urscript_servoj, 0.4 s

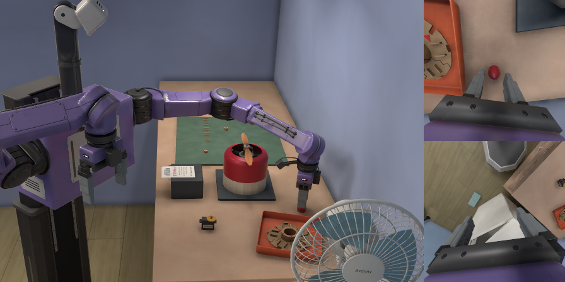R joints 152 53 63 116 -7 -121 98, 374 -199 1138, 0 0 -100, 0 100 0, 94. L joints 88 55 82 60 -57 -97 53, 590 470 841, 0 0 -100, -33 94 0, 42. Torso joints 700. Base. Camera 1163 -920 1803, -50 74 -45, 82 58 3
servoj([2.6489, 0.9246, 1.0910, 2.0178, -0.1281, -2.1102, 1.7087]) # right
rq_move(0) # right
servoj([1.5297, 0.9617, 1.4244, 1.0475, -0.9882, -1.6879, 0.9327]) # left
rq_move(140) # left
set_torso([0.700])
set_base([0.000, 0.000, 0.0000])

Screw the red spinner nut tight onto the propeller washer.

servoj([1.4893, 0.9414, 1.4050, 1.0189, -1.0088, -1.6133, 0.8924]) # left
set_base([0.000, 0.000, 0.0002])
